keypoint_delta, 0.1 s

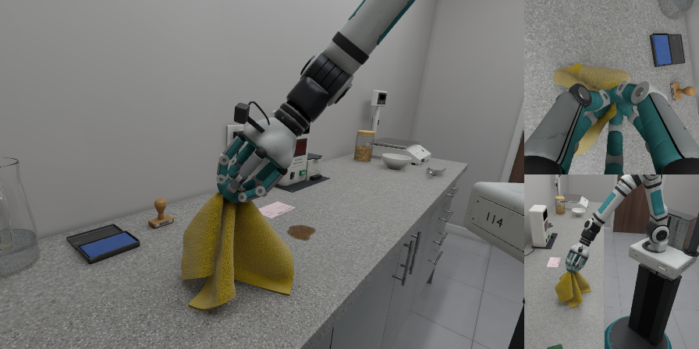R -47 169 483, -61 79 -9, 10 19 98, 5, tips 0 -8 144, 10 -6 144, 8 8 146, -1 11 145, -8 -4 144. Camera 359, 1 27 96, 100 -5 0

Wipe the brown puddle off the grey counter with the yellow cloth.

R528484516494495477506507539t500528476i465514464m474468460r519464461l536514462
